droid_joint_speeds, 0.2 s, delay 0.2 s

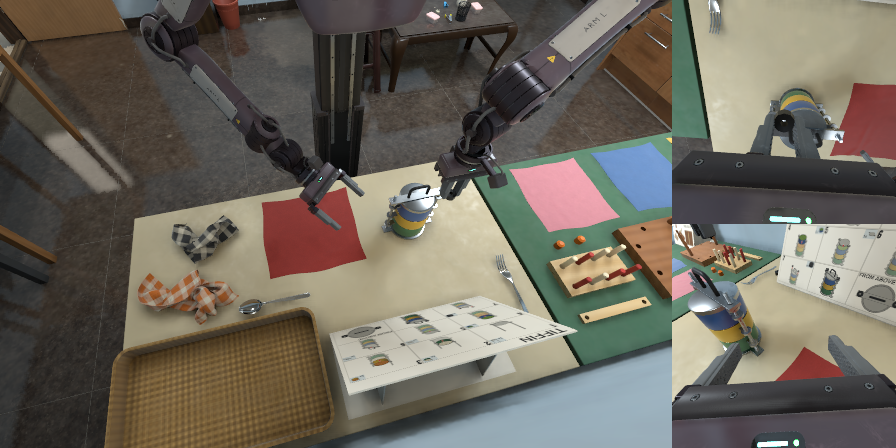R joints -28 39 -34 104 -3 3 15, 325 -79 143, 61 63 -48, 70 -72 -5, 110. L joints 84 40 -113 110 -66 -13 158, 390 154 232, 0 0 -100, 0 -100 0, 23. Torso joints 945. Base. Camera 762 -223 844, -49 13 -86, 24 97 1

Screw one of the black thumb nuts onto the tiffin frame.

[0.32, -0.13, -0.25, -0.40, -0.23, 0.56, -0.29, 0.00, -0.03, 0.23, -0.05, 0.31, 0.03, -0.18, 0.01, 1.00, 0.000, 0.000, 0.000, 0.00]
